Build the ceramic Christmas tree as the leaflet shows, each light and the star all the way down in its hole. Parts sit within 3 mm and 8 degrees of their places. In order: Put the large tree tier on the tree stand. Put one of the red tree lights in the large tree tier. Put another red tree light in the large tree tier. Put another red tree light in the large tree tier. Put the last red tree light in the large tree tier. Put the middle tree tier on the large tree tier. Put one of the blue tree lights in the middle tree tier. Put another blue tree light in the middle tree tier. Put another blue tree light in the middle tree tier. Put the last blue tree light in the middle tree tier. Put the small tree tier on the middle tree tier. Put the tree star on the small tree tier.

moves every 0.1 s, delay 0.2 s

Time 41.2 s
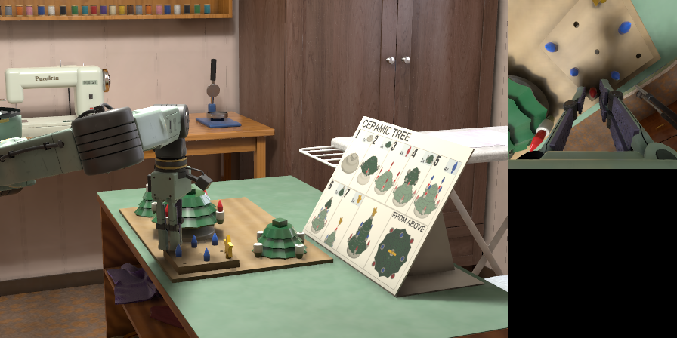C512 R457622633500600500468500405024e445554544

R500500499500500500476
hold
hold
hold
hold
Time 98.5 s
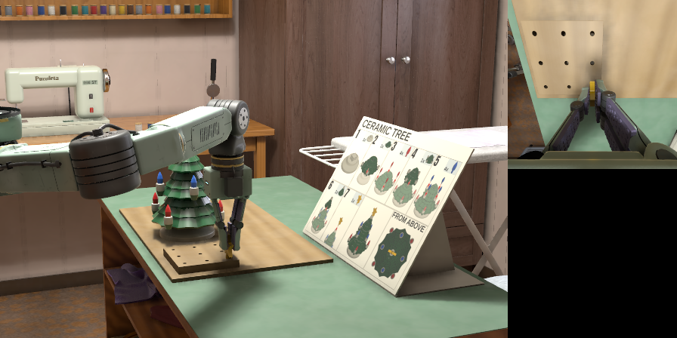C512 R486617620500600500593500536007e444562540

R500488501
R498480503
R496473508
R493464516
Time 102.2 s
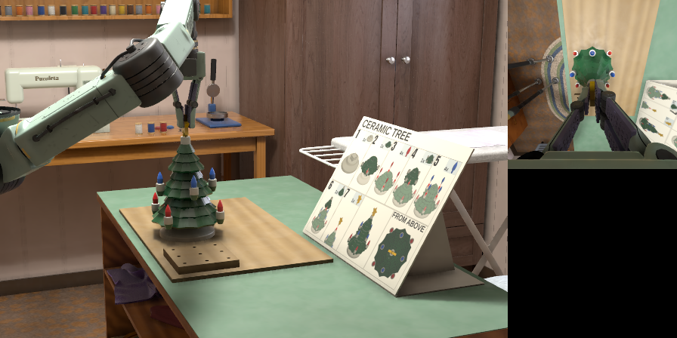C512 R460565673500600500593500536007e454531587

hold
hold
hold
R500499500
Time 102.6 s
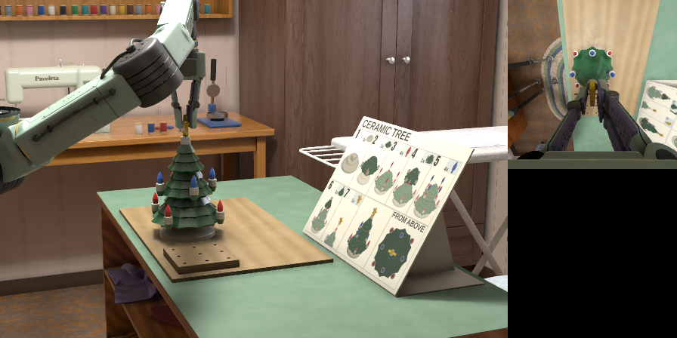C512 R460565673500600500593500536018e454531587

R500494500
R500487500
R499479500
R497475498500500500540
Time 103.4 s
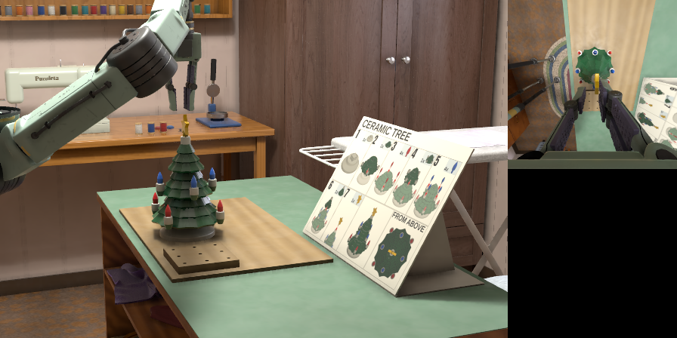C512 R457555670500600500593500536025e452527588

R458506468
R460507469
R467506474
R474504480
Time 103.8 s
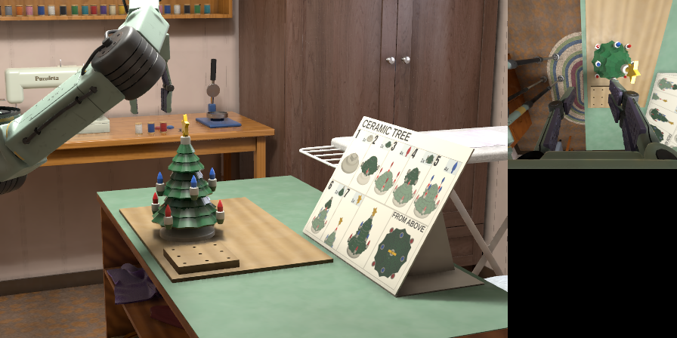C512 R441556658501600501593498536060e448527575

R482503487
R489502492
R495501496
hold
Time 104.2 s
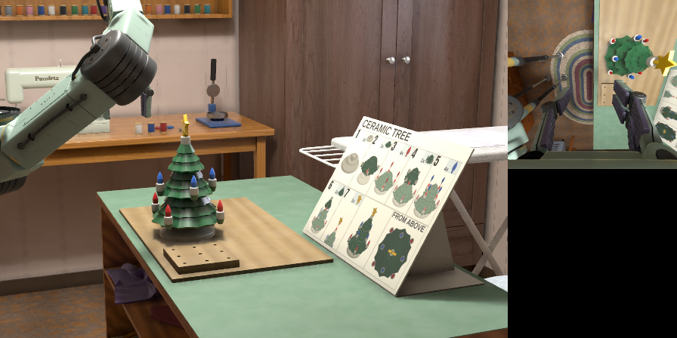C512 R432557650501600501593499536069e445528566

hold
hold
hold
hold
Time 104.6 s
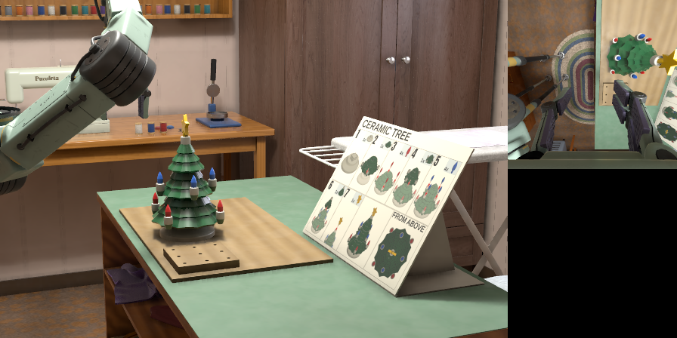C512 R431557649500600500593499536069e445528566

hold
hold
hold
hold
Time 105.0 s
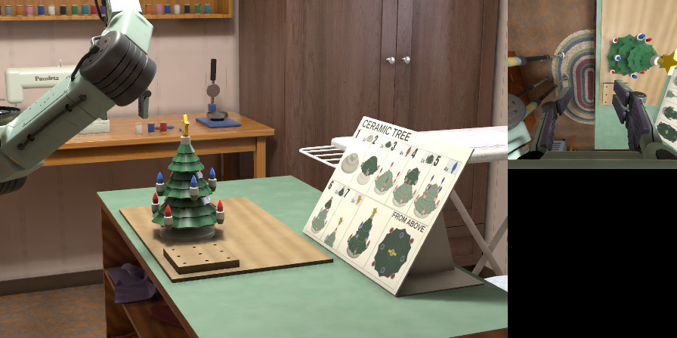C512 R431557649500600500593500536069e445528566

hold
hold
hold
hold
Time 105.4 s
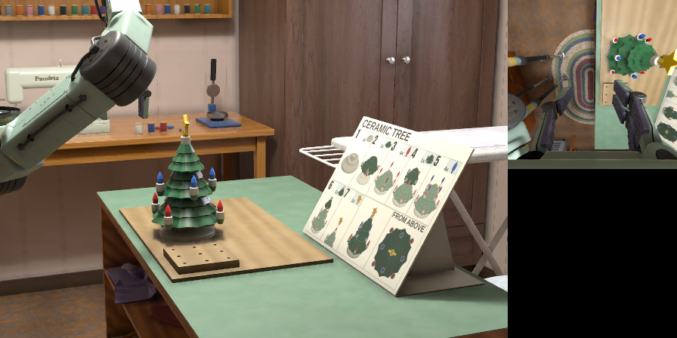C512 R431557649500600500593500536069e445528566

done
